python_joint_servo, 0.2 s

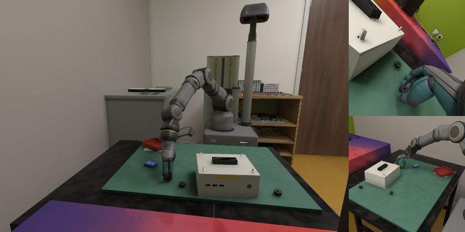R joints 33 49 13 73 15 26 -39, 620 -196 683, 0 0 -100, 100 0 0, 18, tips 13 24 104, 20 54 105, 6 55 105. Torso joints 337. Base. Camera 1182 -65 1010, -96 -19 -21, -20 98 0
arm.servo_j([0.578, 0.858, 0.228, 1.280, 0.254, 0.446, -0.675])
arm.gripper.move(0.018)
arm.move_thumb(0.013, 0.024, 0.104)
arm.move_index(0.020, 0.054, 0.105)
arm.move_middle(0.006, 0.055, 0.105)
torso.move(0.337)
base.move(0.000, 0.000, 0.000)

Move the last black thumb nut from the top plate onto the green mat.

arm.servo_j([0.578, 0.860, 0.229, 1.280, 0.254, 0.445, -0.675])
arm.gripper.move(0.025)
arm.move_thumb(0.013, 0.019, 0.104)
arm.move_index(0.020, 0.058, 0.105)
arm.move_middle(0.006, 0.059, 0.105)
